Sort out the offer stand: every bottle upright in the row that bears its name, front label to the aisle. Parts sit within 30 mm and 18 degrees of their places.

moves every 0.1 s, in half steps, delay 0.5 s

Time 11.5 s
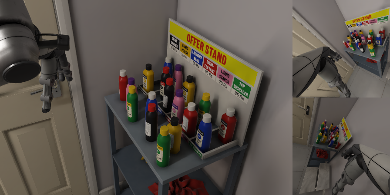C536 R587597332500600500505500600104t509490633i525612635m507613635r489613631e600579226 L455584381500600500495500400104t509510633i525388635m507387635r489387631e386577315

B550544427
B552546423
B554547420
B555547418
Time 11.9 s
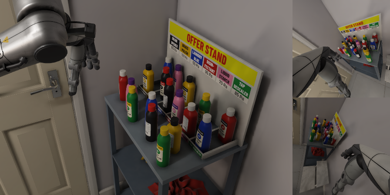C536 R592597327500600500522500598104t509490633i525612635m507613635r489613631e587580220 L470584397500600500478500402104t509510633i525388635m507387635r489387631e390576344

B556548417
B556548418
B554547420
B553546422
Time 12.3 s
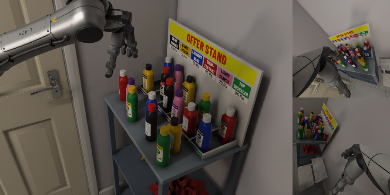C536 R596597319500600500543500590104t509490633i525612635m507613635r489613631e568580216 L493584416500600500457500410104t509510633i525388635m507387635r489387631e404576381

B550544425
B548543428
B544540433
B541536439
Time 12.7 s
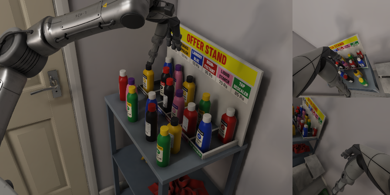C536 R600597310500600500563500577104t509490633i525612635m507613635r489613631e547580217 L523584428500600500437500423104t509510633i525388635m507387635r489387631e428576416

B537532445
B532529452
B526525459
B521520467
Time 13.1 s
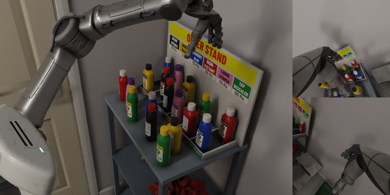C536 R600597301500600500578500562104t509490633i525612635m507613635r489613631e529580221 L550584433500600500422500438104t509510633i525388635m507387635r489387631e455576442

B515515476
B510510485
hold
L496498499
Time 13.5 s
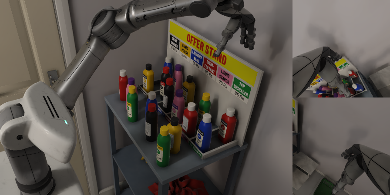C536 R600597295500600500587500550104t509490633i525612635m507613635r489613631e518580227 L570584433499600500413500450104t509510633i525388635m507387635r489387631e477576455

hold
hold
hold
hold
